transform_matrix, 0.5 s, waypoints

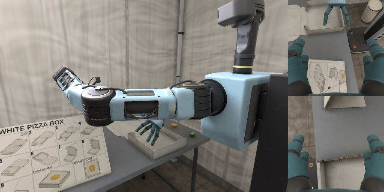R 448 143 122, 10 70 -71, 99 -14 0, 112, tips 19 -66 131, 19 66 131, -19 66 131, -19 -66 131. L 479 352 314, -10 -70 -70, -99 14 0, 112, tips 18 66 131, 19 -66 131, -19 -66 131, -19 66 131. Base. Camera -236 640 548, 79 -57 -23, -58 -81 1
right matrix: 0.100 0.990 0.096 0.448 0.699 -0.138 0.701 0.143 0.708 -0.003 -0.706 0.122; gripper: 0.112; thumb: 0.019 -0.066 0.131; index: 0.019 0.066 0.131; middle: -0.019 0.066 0.131; ring: -0.019 -0.066 0.131
left matrix: -0.101 -0.990 -0.096 0.479 -0.696 0.139 -0.704 0.352 0.711 -0.005 -0.703 0.314; gripper: 0.112; thumb: 0.018 0.066 0.131; index: 0.019 -0.066 0.131; middle: -0.019 -0.066 0.131; ring: -0.019 0.066 0.131
base: 0.000 0.000 0.000

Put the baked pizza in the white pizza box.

right matrix: 0.100 0.990 0.095 0.448 0.701 -0.138 0.700 0.144 0.706 -0.003 -0.708 0.122; gripper: 0.111; index: 0.019 0.065 0.131
left matrix: -0.101 -0.990 -0.096 0.479 -0.695 0.139 -0.706 0.353 0.712 -0.005 -0.702 0.313
base: 0.036 0.080 -0.077
